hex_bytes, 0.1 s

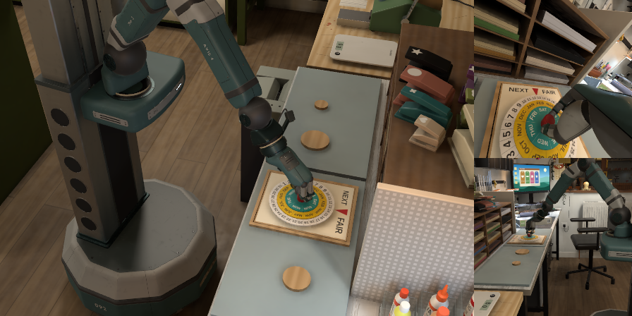R 159 948 924, 20 98 9, 55 -3 -83, 7, tips 16 31 124, 16 62 125, 7 45 63. Camera 1002, 0 67 74, 100 0 0

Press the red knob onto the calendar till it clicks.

80B8027CE800800800FFF800800800800800800800800800
